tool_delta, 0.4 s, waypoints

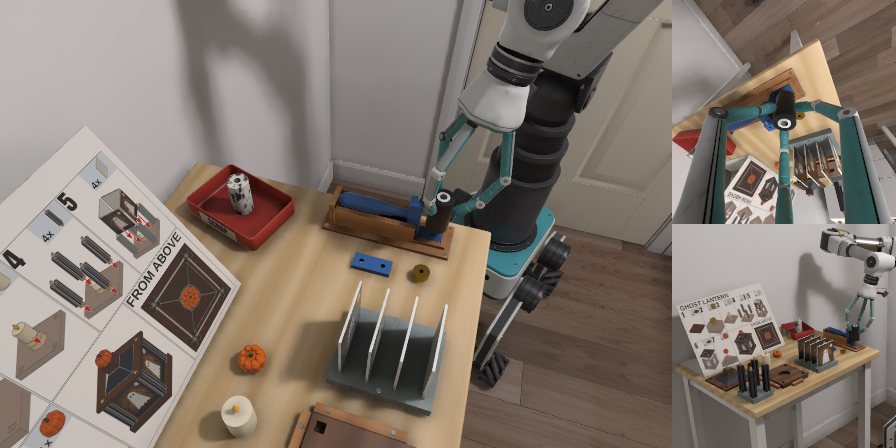R 157 509 464, -25 96 -15, 22 -10 -97, 32, tips 0 -20 199, 19 12 199, -20 12 199. Base. Camera 598, 0 77 64, 100 0 0

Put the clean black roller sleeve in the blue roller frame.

R507497522499500500485t500506499i491495497m510495498 B500500500
